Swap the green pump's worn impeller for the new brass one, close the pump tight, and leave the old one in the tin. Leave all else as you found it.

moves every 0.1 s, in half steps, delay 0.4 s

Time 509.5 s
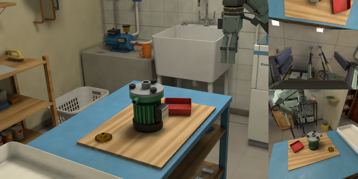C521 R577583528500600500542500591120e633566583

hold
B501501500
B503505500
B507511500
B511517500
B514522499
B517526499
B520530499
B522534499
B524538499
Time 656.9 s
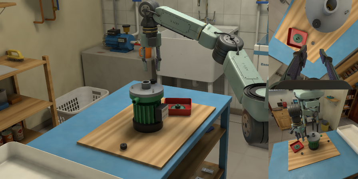C521 R511610599500600499401500487040e579583553

R499586502500406500500
R500592500500430500500
R500594500500468500500
R500582500500492500500
R502558500
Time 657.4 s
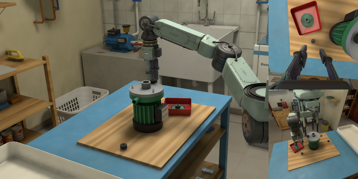C521 R511627606500600500465500406040e581593557

R500534498
R500514500
hold
hold
hold
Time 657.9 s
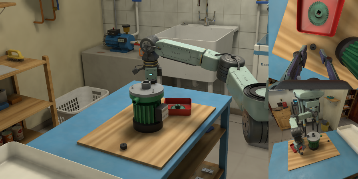C521 R511649606500600500496500400040e586604559

R500512500500500502496
R500524500
R500532500
R500532500
R500528500
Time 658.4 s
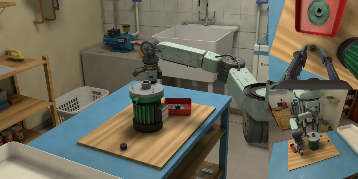C521 R511651606500600500496500400040e586605559

R500522500
R500512500
hold
R500500500
R500500500500500500482
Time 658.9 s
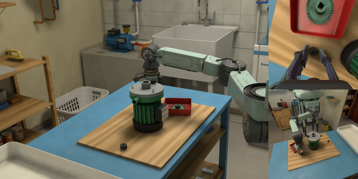C521 R511658606500600500496500400036e588609560

hold
hold
hold
hold
hold
R500500500500500500493
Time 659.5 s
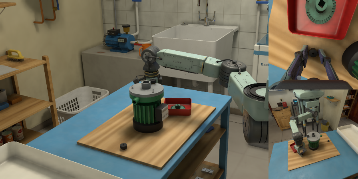C521 R511660606500600500496500400034e588610560

R500500500500500500504
hold
hold
hold
hold
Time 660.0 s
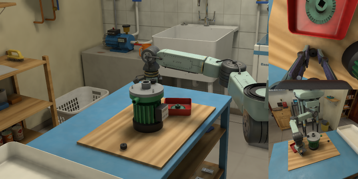C521 R511660606500600500496500400023e588610560

R500480500
R500454500
R500426500
R500404500
R500390500500490498500
R500384500500474498500
R500388498500442500500
R499398494500410500500
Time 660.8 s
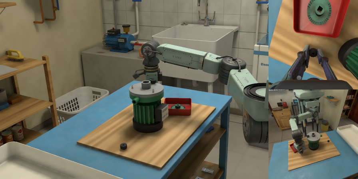C521 R511651606499600500496500400023e587605559

R492410485500396500500
R484424471500392500500
R477444456502394500500
R469460442502394500500
R458476424500390500500
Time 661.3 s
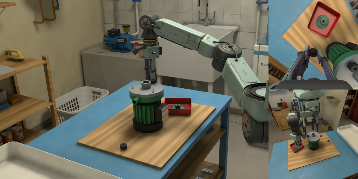C521 R511622606500600500536500407023e580591556

R453490413500392498500e495488495
R452498409500394498500e493492496
R452500407498396500500
R453506413498402500500
R461512427498418500500e486494495
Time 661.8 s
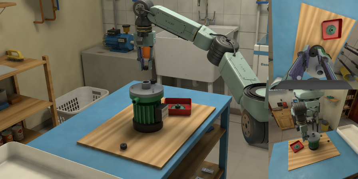C521 R503607592499600501598501481023e576584553

R476520453498448500500e497494497
R488526476500474500500e502504501
R497522495
R498508500498498500500
hold
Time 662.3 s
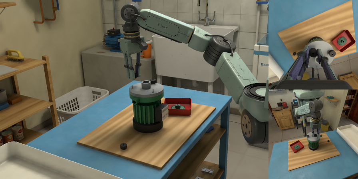C521 R492608571500600501580500560023e572583552

hold
hold
R500504500
R502506500
R502508501
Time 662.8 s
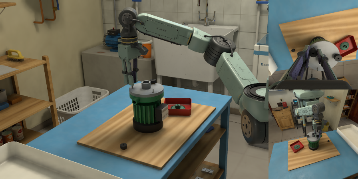C521 R490612566500600500568500574023e573584552

R500508502
R500510500
R500510500
R500510500
R500510500
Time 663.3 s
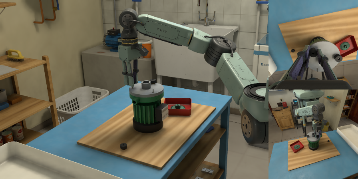C521 R490613567500600500568500573023e573585553

R500510500
R500508500
R500506500
hold
hold
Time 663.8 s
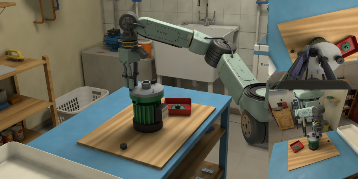C521 R490616566500600500568500573023e574586553

R500502500500550500500
R500502500500600500500
R500502500500620500500
R500502500500620500500
R498502500500620500500
R498502500500620500500
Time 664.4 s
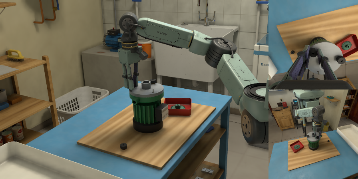C521 R490616567500600500577500564023e574586553

R498502500500622500500e505470486
R498502500500624500500
R499502502500622500500e501490496
R499502502500620500500
R499502502500620500500e500500500
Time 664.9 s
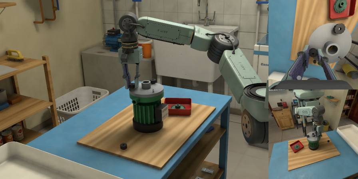C521 R490616566500600500591500460023e575581551

R499502502500622500500e499506502
R499502502500622500500
R499502502500622500500e500504502
R501502504500620500500
R501502504500622500500e501508504
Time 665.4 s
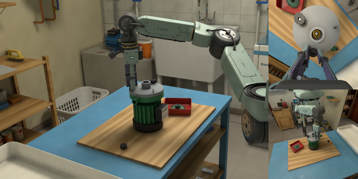C521 R490617566500600500503500400023e576576549

R501502504500624500500
R500502502500622500500e502504501
R502502501500622500500e502504501
R502502501500620500500e502500500
R502502501500622500500e502502501
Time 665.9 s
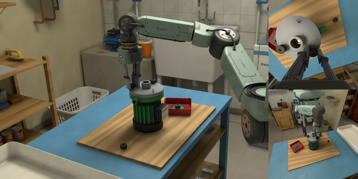C521 R490617566500600500411500454023e576577549

R502502501500614500512
R502502501500572500500
hold
R500500500
R500500500500492500500
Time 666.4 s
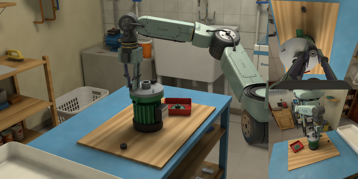C521 R490617567500600500414500550023e576577549

R500500498500450500500
R498500499500404500500
R498500499500382500500
R500500502502380500500
R502500500500380500500
